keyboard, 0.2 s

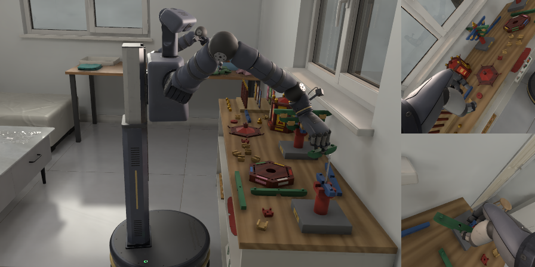R 432 476 1149, 15 98 9, 49 0 -87, 5, tips 15 32 124, 17 59 126, 6 45 62, -10 42 56, -22 42 51. L 93 363 2036, 0 100 0, -91 0 42, 21, tips 15 -22 124, 15 -72 125, 7 -44 74, -10 -40 66, -22 -39 59. Base. Camera 694, 1 35 94, 100 -3 0

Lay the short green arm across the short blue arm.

R> a5 r22 s29 e8 l1 x5 L> x1
